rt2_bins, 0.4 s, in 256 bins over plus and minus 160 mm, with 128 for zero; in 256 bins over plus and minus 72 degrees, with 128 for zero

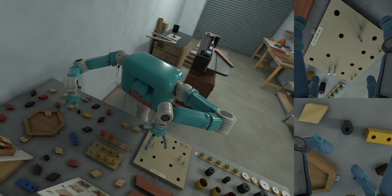R 467 -291 87, 1 -1 -100, 28 96 -1, 40, tips 0 -27 111, 96 0 109, 0 26 111, -96 0 109. L 390 299 236, 1 0 -100, 0 -100 0, 126, tips 0 73 123, 73 0 123, 0 -73 123, -73 0 123. Base. Camera 833 408 893, -68 -33 -66, -57 80 19

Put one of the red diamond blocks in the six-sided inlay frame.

0 62 184 128 128 128 167 175 128 128 128 128 128 128 128 128 128 128 128 128 127 134 129 128 128 128 0 128 128 128 128 128 128 128 128 128 128 128 128 128 128 128
